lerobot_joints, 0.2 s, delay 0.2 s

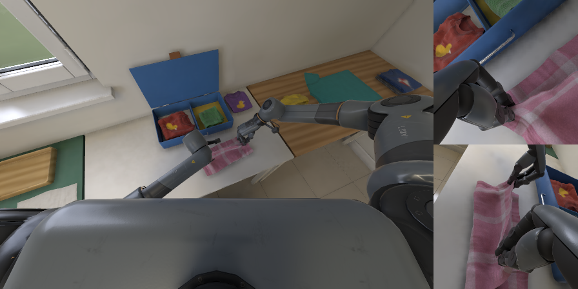R joints 61 54 -103 74 -42 46 91, 463 -147 84, -19 -9 -98, -6 100 -8, 0, tips 14 42 124, 24 48 124, 6 54 127, -13 48 121. L joints 2 21 -49 106 -1 -87 74, 403 79 57, -32 -12 -94, -87 -36 34, 0, tips 15 -41 124, 24 -52 125, 6 -49 124, -13 -47 121. Torso joints 791. Base. Head 0 63. Camera 113 0 745, 45 0 -89, 0 -100 0
{"right_j1.pos": 61.4, "right_j2.pos": 53.7, "right_j3.pos": -102.8, "right_j4.pos": 74.4, "right_j5.pos": -41.5, "right_j6.pos": 46.1, "right_j7.pos": 90.7, "right_grip.pos": 0, "right_thumb_x.pos": 13.7, "right_thumb_y.pos": 42.1, "right_thumb_z.pos": 123.9, "right_index_x.pos": 23.6, "right_index_y.pos": 48.3, "right_index_z.pos": 124.2, "right_middle_x.pos": 5.6, "right_middle_y.pos": 53.9, "right_middle_z.pos": 127.2, "right_ring_x.pos": -12.6, "right_ring_y.pos": 47.6, "right_ring_z.pos": 120.9, "left_j1.pos": 2.5, "left_j2.pos": 21.4, "left_j3.pos": -49.0, "left_j4.pos": 106.5, "left_j5.pos": -1.0, "left_j6.pos": -87.1, "left_j7.pos": 74.1, "left_grip.pos": 0, "left_thumb_x.pos": 15.4, "left_thumb_y.pos": -40.7, "left_thumb_z.pos": 123.8, "left_index_x.pos": 23.9, "left_index_y.pos": -51.7, "left_index_z.pos": 125.3, "left_middle_x.pos": 5.6, "left_middle_y.pos": -49.2, "left_middle_z.pos": 124.5, "left_ring_x.pos": -12.6, "left_ring_y.pos": -47.2, "left_ring_z.pos": 121.4, "t1.pos": 790.9, "forward.pos": 0.0, "left.pos": 0.0, "turn_left.pos": 0.0, "pan.pos": -0.1, "tilt.pos": 63.0}

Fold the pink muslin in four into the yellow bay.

{"right_j1.pos": 61.1, "right_j2.pos": 56.8, "right_j3.pos": -102.6, "right_j4.pos": 78.9, "right_j5.pos": -42.6, "right_j6.pos": 43.9, "right_j7.pos": 90.8, "right_grip.pos": 0, "right_thumb_x.pos": 21.5, "right_thumb_y.pos": 74.9, "right_thumb_z.pos": 108.0, "right_index_x.pos": 21.6, "right_index_y.pos": 30.2, "right_index_z.pos": 115.4, "right_middle_x.pos": 5.6, "right_middle_y.pos": 39.1, "right_middle_z.pos": 119.4, "right_ring_x.pos": -13.1, "right_ring_y.pos": 47.4, "right_ring_z.pos": 120.9, "left_j1.pos": 2.4, "left_j2.pos": 21.4, "left_j3.pos": -49.0, "left_j4.pos": 106.7, "left_j5.pos": -1.0, "left_j6.pos": -87.3, "left_j7.pos": 74.1, "left_grip.pos": 0, "left_thumb_x.pos": 20.8, "left_thumb_y.pos": -73.1, "left_thumb_z.pos": 107.8, "left_index_x.pos": 21.8, "left_index_y.pos": -30.2, "left_index_z.pos": 115.1, "left_middle_x.pos": 5.6, "left_middle_y.pos": -40.0, "left_middle_z.pos": 119.1, "left_ring_x.pos": -12.1, "left_ring_y.pos": -47.2, "left_ring_z.pos": 121.4, "t1.pos": 790.8, "forward.pos": 0.0, "left.pos": 0.0, "turn_left.pos": 0.0, "pan.pos": -0.1, "tilt.pos": 63.0}
